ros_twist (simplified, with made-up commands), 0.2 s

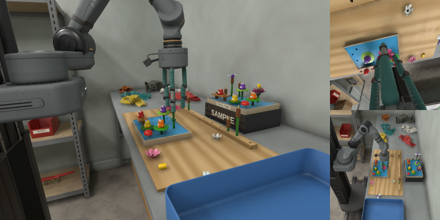R 456 12 116, 0 0 -100, 51 -86 0, 49. Base. Camera 220 -595 279, 30 92 -26, 95 -32 -5

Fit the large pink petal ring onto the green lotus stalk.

twist: {linear: {x: 0.000, y: 0.000, z: -0.018}, angular: {x: 0.00, y: 0.00, z: 0.02}}
gripper: {position: 0.045}
cmd_vel: {linear: {x: 0.000, y: 0.000}, angular: {z: 0.00}}
